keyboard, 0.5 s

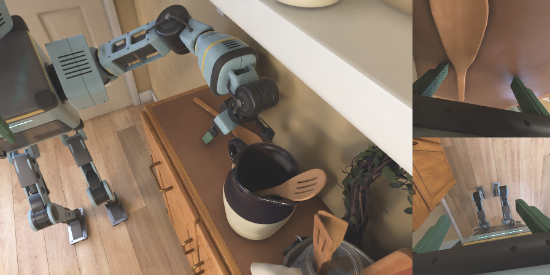R -439 405 308, -3 100 7, -89 0 -46, 110. L 39 575 500, -30 89 35, -75 1 -66, 106. Camera 590, -1 78 63, 100 1 0

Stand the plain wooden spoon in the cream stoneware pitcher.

L> f1 x57
